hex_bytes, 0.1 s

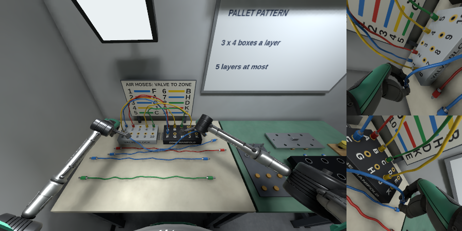R 176 516 443, 39 92 4, -9 -1 100, 8, tips 15 34 124, 24 55 126, 5 58 125, -10 42 56, -22 42 51. L -348 513 438, -45 89 8, -8 5 -100, 9, tips 16 -35 124, 24 -59 125, 6 -59 125, -10 -42 56, -22 -41 51. Base. Head 0 40. Camera 616, 0 65 76, 100 0 0

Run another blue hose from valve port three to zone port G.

8817D17858058C97FFFFF8008008008008008008008008008008008008008008008518227937EF8D37FEFFF7FF816806800800800800800800800800800800800800800800800800800
